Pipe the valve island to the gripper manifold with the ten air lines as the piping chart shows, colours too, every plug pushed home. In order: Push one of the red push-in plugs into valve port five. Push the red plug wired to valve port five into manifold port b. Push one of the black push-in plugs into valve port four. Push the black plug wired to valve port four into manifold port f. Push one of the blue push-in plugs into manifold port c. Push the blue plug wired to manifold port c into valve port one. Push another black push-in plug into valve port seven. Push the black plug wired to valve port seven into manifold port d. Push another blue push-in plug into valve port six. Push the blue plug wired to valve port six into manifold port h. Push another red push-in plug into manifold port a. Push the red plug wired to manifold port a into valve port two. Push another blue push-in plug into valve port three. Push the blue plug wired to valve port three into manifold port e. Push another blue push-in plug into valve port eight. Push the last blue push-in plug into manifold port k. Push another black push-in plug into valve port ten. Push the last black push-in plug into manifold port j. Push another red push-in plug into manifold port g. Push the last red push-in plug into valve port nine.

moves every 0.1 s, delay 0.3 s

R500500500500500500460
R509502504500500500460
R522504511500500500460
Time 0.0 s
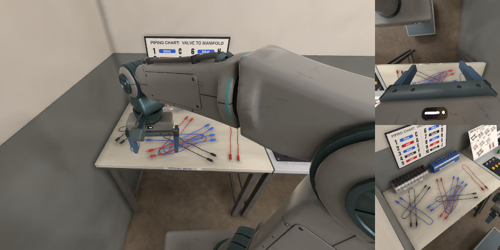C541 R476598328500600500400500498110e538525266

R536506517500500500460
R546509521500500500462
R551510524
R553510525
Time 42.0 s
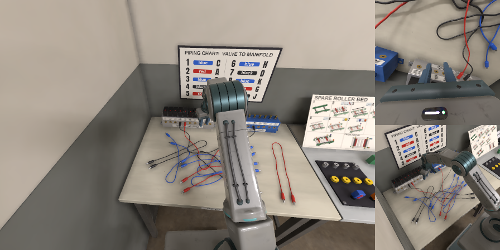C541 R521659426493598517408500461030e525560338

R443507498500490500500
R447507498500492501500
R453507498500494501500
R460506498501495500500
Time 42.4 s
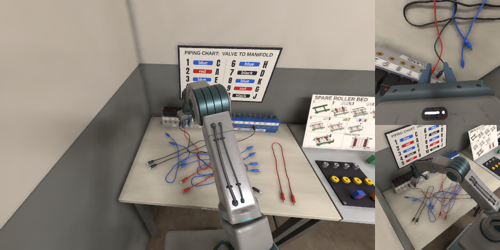C541 R495661425490598516416500446030e515562338

R468506498501497500500
R476504499500498500500
R487503500
hold
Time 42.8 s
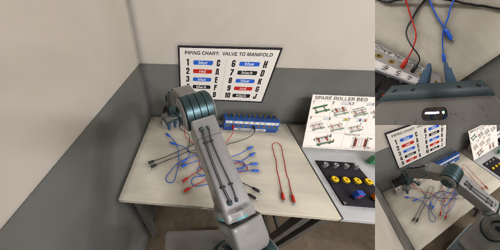C541 R475664425488598516421500439030e506568339

hold
hold
hold
R500512499500498501500
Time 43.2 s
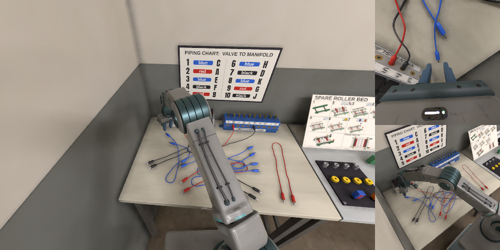C541 R471665424488598515422500438030e503570339

R501524499500496501500
R501528500500496500500
R500524500500496500500
R500520499
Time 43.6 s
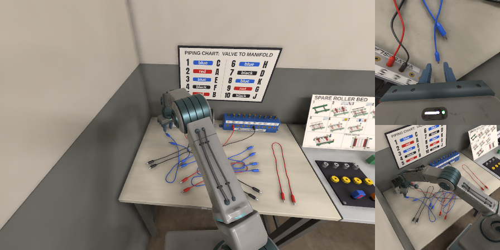C541 R471668424487598515423500436030e503571340

R500515500
R500509499
R500503500
R500501500
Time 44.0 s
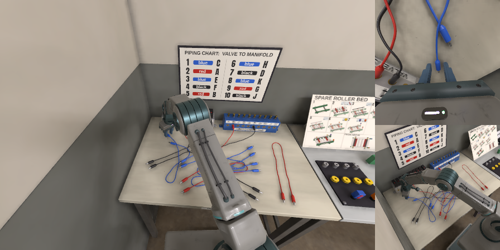C541 R471678424486598514426499433030e503576343

R500501500500500500470
hold
R499501500500500500500
hold
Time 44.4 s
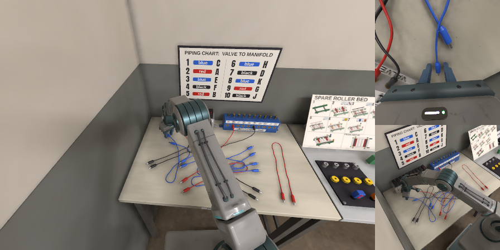C541 R471680424486598514426500433027e503577344

hold
hold
hold
R498486503500503500500
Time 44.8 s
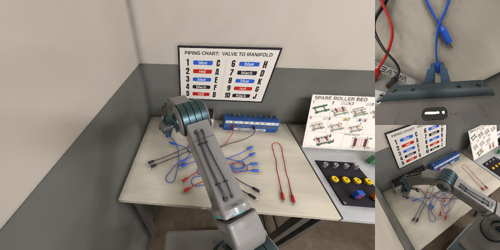C541 R471680424487598515426500433012e503577344

R496472506500509500500
R498468506500522500500e486491488
R501474505500534500500
R504478504500539500500
R508479503500540500500
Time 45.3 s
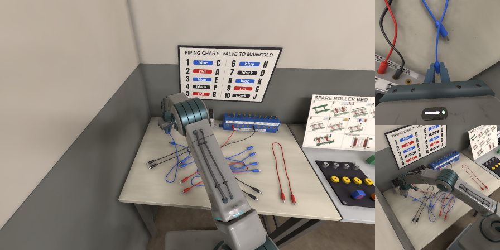C541 R470672426488598516419500441012e502575342

R512483501500541500500
R516486499500541499500
R521488498500540499500
R527489498500538500500
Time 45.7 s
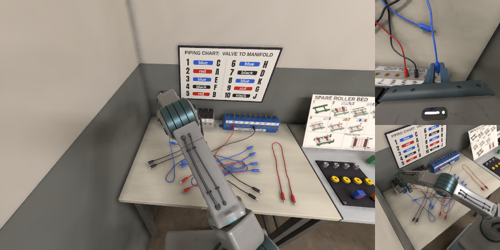C541 R472662427499598520400499496012e494573337

R540488497500525500500
R552486496500511500500
R559486495
R560489495e523480497
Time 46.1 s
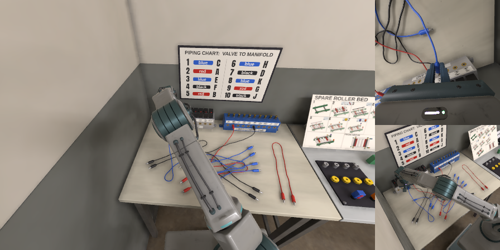C541 R483657427510598517414500551012e491573334

R559491495
R560492496
R562493497
R561495499
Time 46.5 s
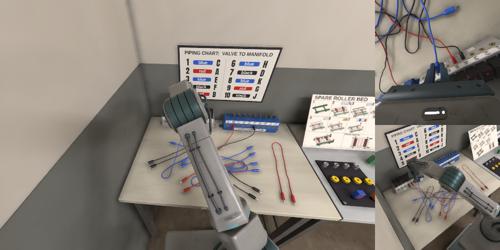C541 R508652424511598517416500555012e499563332

R560497499
R561498500
R561500500500495500500
R560501501500489500500
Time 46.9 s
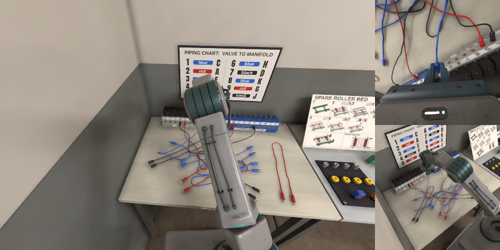C541 R535649423511598517416500555012e512558333

R560504502500480500500
R557509504500473500500e544506509
R547519505501474500500
R534529505501478500500
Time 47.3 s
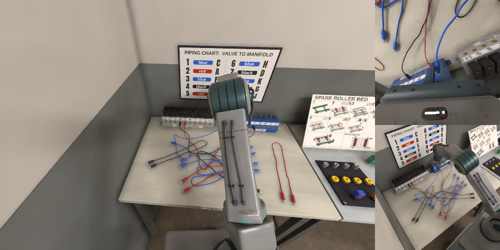C541 R561649424509598518411500545012e527557336

R518533505500487499500
R506533505500495499500
R499528503
R500521501
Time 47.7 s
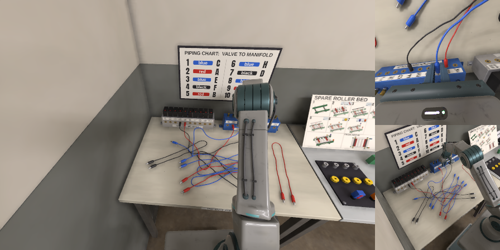C541 R580659425502598520401500511012e544562341

R501511500
hold
hold
hold
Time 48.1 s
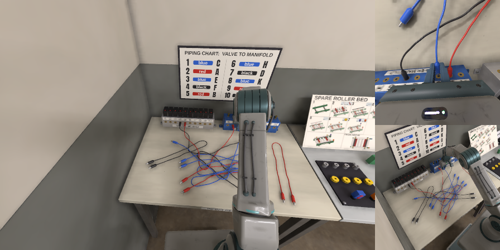C541 R580671427502598520400500509012e547569345

hold
hold
hold
R500499502500499501500
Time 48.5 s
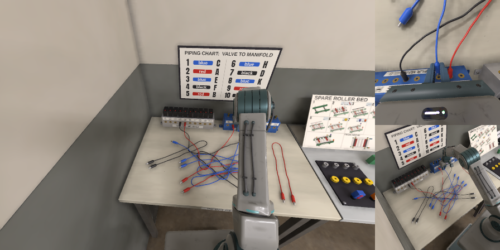C541 R580671427502598520400500509012e547569345

R500499504
R500500506500500500500
R500500508
R500500509
R500500510
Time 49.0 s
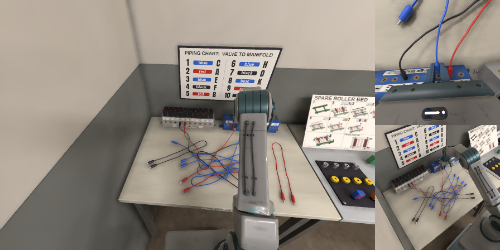C541 R580670428501598520400500508012e548570345

R501500511
R501500511
R501501510
hold
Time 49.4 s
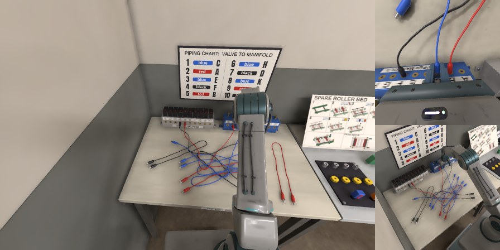C541 R580670431501598519400500508012e548573348

R500501502
R500501498
hold
R499500498
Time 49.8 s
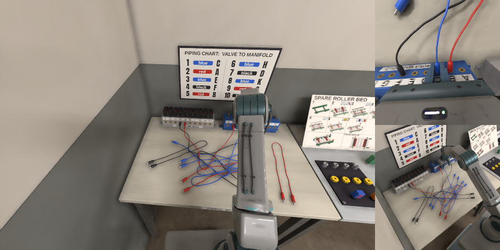C541 R581670432501598519400500508012e549574349

hold
hold
R499500498499500500510
R499500498499500500509
hold
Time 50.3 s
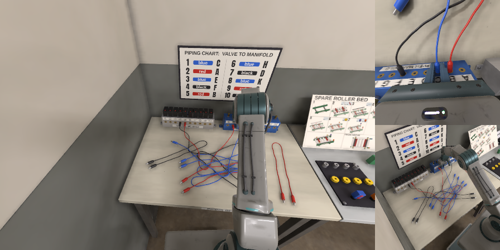C541 R580670432502598520400500508012e548573347

hold
R496493498
R488479496500499500500
R473472492501494500509
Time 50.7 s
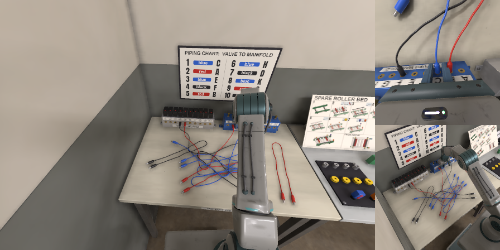C541 R580670431502598519400500508021e548573347

R455474488501487500500
R443482485500481500500
R438489485499478500500
R437495485499475500500e480485487
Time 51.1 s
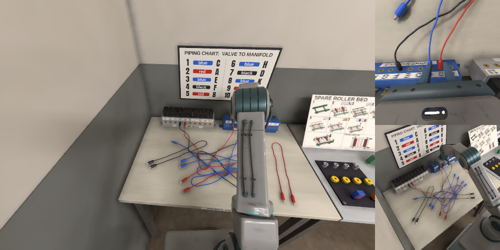C541 R572662429500598520400500502030e545567344

R436499485500472500500e482488489
R436500485500471501500e485491490
R437501485499471500500
R437503485499471500500
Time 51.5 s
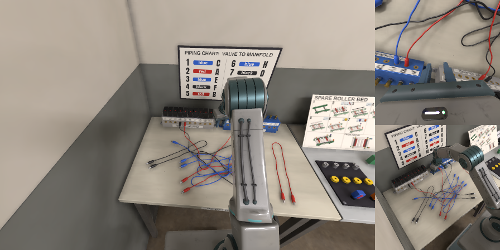C541 R545658422494598519406500467030e536557336

R436505485500472500500
R438506484500474500500
R440507484500476501500
R445509486500479501500
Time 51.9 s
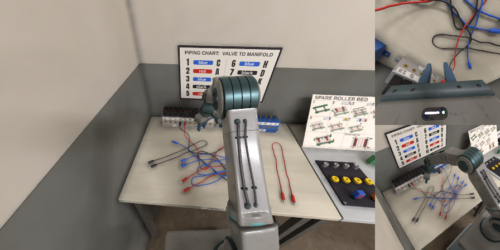C541 R517658416486598514429500430030e529553333

R453509488500483500500
R461508490500488500500
R469507493500493500500
R480505496
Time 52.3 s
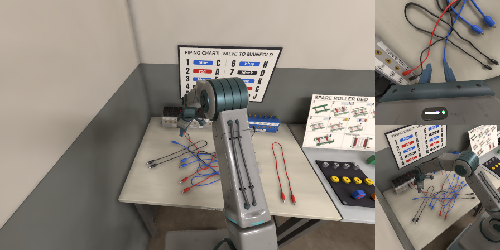C541 R491662410482598509457500410030e522555333

R491502498
R499500499500500501500
hold
hold
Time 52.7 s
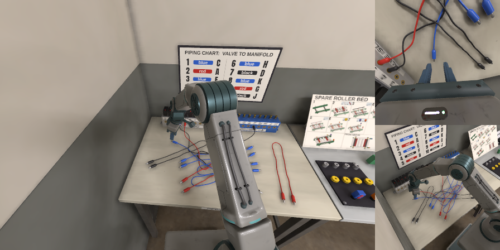C541 R480664407482598507465500406030e516557334

hold
R504511503500503500500
R508522506500506500500
R508527506500506500500
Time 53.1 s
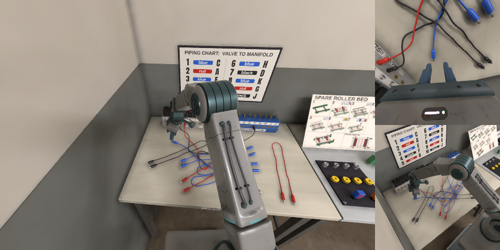C541 R480665407481598507466500406030e517557334

R505526503500505500500
R502521501500503500500
R501515501
R501509500
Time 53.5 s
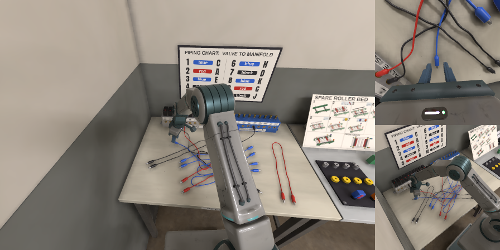C541 R482674409481598508459500409030e516561337

R500504500
hold
R500501500500500500470
hold
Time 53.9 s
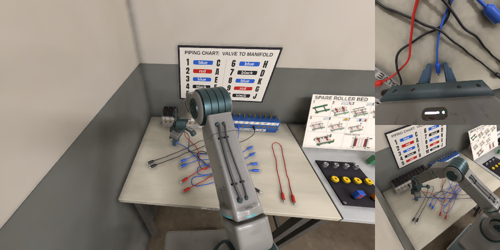C541 R483679409482598508457500410030e516565340

hold
hold
hold
hold
